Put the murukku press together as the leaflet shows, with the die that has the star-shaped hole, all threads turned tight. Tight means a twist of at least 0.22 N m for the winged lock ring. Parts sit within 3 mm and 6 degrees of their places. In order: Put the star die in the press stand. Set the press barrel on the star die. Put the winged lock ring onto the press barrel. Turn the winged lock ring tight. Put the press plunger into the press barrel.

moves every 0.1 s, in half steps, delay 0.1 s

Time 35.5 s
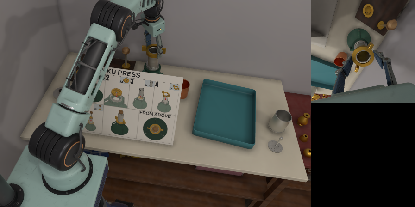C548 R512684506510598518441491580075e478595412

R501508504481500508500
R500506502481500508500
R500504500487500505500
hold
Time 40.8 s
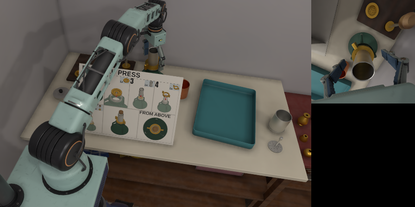C548 R512703506502600502437500578124e481617424

R500500500500388500500
R500500500500388500500
R500500498500386500500
R500500498500388500500e520514498
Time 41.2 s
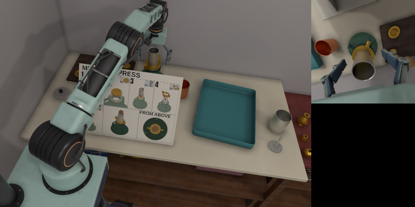C548 R512703506500600502400500504124e485618423

R498502500500388500500
R500502500500388500500
R500500500500386500500
R500500500500386500500
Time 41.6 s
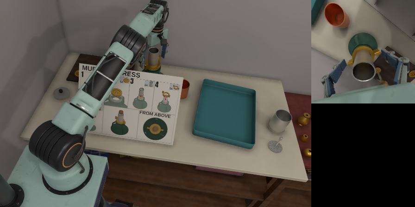C548 R512703506499600501431500427124e488620423

R500500500500388500500
R500500500502388500500
R500500500502388500500
R500500500502392500460
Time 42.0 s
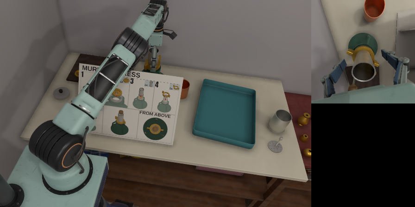C548 R512703506500600500510500401124e489622422

R500500500500410500460
R500500500500436500460
R500500500500466500460
R500500500500490500460
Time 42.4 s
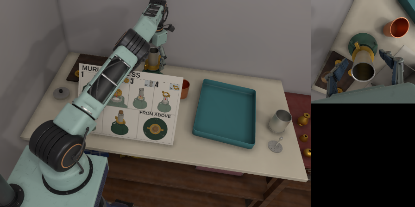C548 R512703506500600500570499429106e490623422

R500500500500500500472
hold
hold
hold
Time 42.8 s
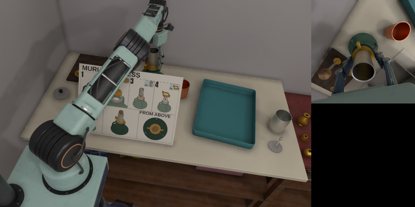C548 R512703506500600500573500432075e490623422

R500500500500528500500
R500500500500560500500
R500500500500586498500
R500500500500602498500
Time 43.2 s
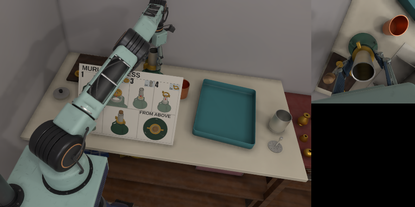C548 R512703506500600500557500418075e490623422

R500500500498610498500
R500500500498614500500e493502507
R500500500498612498500
R500500500496612499500
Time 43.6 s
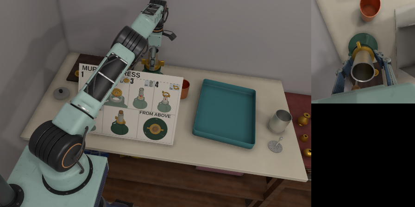C548 R512703506500600501480501402075e489621422

R500500502496610501500
R500500502498612500500
R500500502498612500500
R500500502498612500500
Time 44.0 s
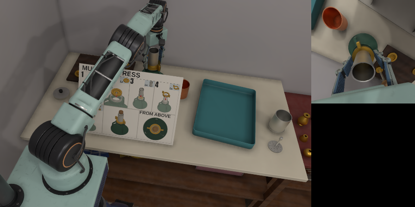C548 R512703506500600500413500451075e486620423

R500500502498612502500
R500500502500610502500
R500500502500612500500
R500500502500612500500e496498501
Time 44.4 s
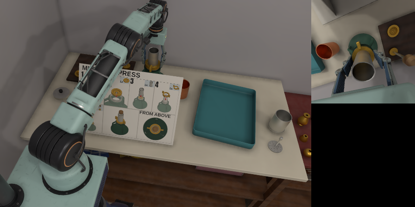C548 R512703506500600500405500532075e483619424

R502500502500612500500
R502500502500612500500
R502500502500612498500
R502500502498612498500
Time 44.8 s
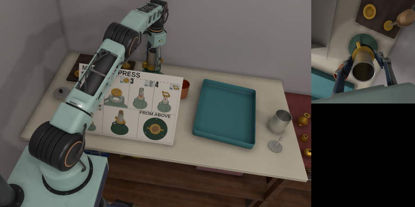C548 R512703506499600500462499592075e482619425

R502500502498614498500
R502500502498610498500
R502500502498610498500
R502500502498612498500
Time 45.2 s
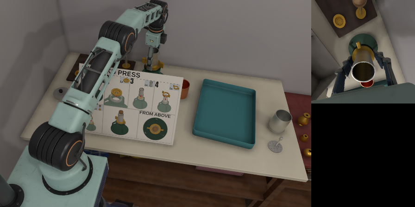C548 R512704506500600501544499590075e479617426

R502500502496614501500
R502500502498610500500
R502500502498594500500
R502500502498572500540
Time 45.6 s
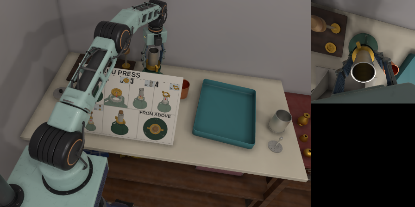C548 R512704506501600501596499527075e475618427

R502498502500544500540
R500500500500518500540
R498500498500504500535
hold
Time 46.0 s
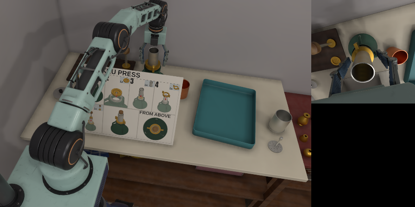C548 R512703506501600500600499491102e474619428

hold
hold
hold
hold
R500500500500474502500
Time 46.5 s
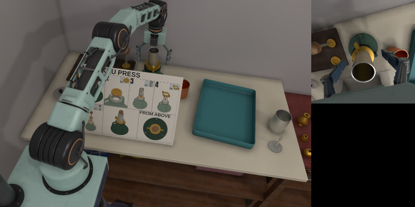C548 R512703506501600500600499491124e474619428

R500500500500444502500
R500500500500420502500
R500500500500404502500
R502500500500396500500
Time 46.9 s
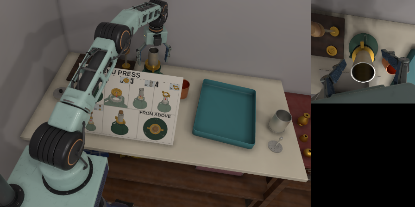C548 R512703506500600500593500536124e476619427

R500500500500394500500
R498500500500394500500
R502500500502394502500e521498492
R502500500502396502500
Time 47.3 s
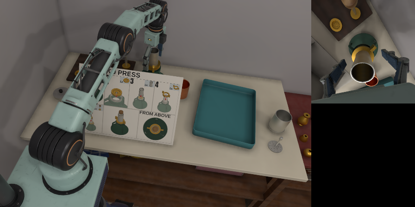C548 R512704506500600499539501592124e478620427

R500500500500396500500
R498500500500396500500
R500500500500394500500
R502500500502396500500
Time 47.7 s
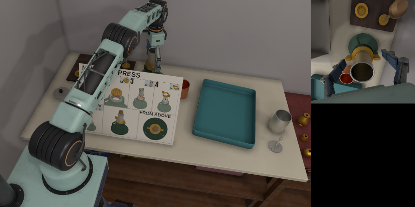C548 R512704506500600499462501592124e481620426

R500502500500396502500
R500500500500394502500
R500500500500394500500
R500500500502396500500
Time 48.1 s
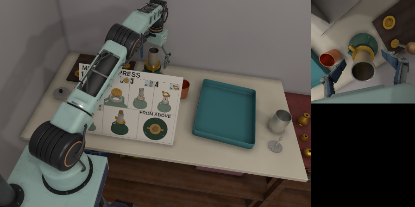C548 R512704506500600500407500537124e483620425

R498500500502398500460
R500500500500416500460
R500500500500440500460
R500502500500468502460
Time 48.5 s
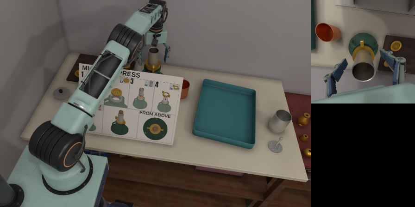C548 R512703506501600500405501470111e485620424

R500500500500490500460
hold
hold
hold
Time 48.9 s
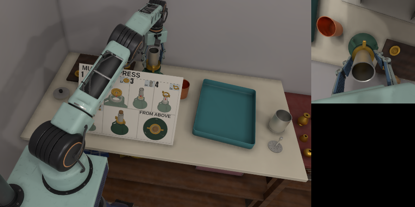C548 R512704506501600500408500462075e485620424

hold
R502500502500530500500
R502500502500562500500
R502500502500590500500
R502500502500608500500
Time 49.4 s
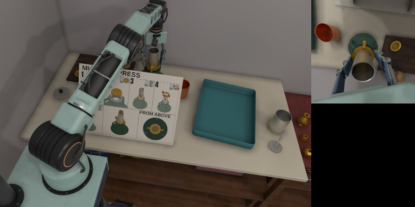C548 R512704506500600500402500482075e485620424

R502500502498616498500
R500500502498618498500
R500500502500618498500e494498503
R500500502500618498500
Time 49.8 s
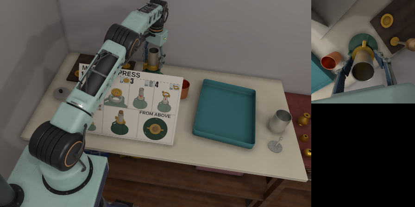C548 R512704506499600499421500562075e482620425

R500500502498616498500
R500500502498616498500
R500500502498616498500
R501500504498618498500
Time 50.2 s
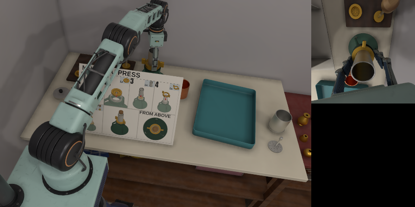C548 R512704506499600500497500600075e481619425

R501500504496618499500
R501500504496618501500
R501500504498616500500
R501500504500614500500
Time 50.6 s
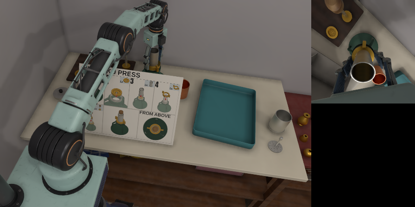C548 R512704506500600500575500566075e478619427

R501500504500598500500
R501498504500576500540
R501498506500546500540
R501500504500520500540
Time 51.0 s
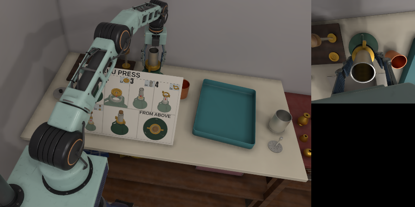C548 R512704506499600500600501499076e475619428

R500502500500506500540
R500500500500502500529
hold
hold
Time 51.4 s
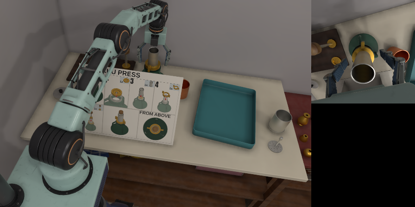C548 R512704506500600500599500490122e475620428

hold
hold
R500500500500472500500
R500500500500442500500
R500500498502416500500
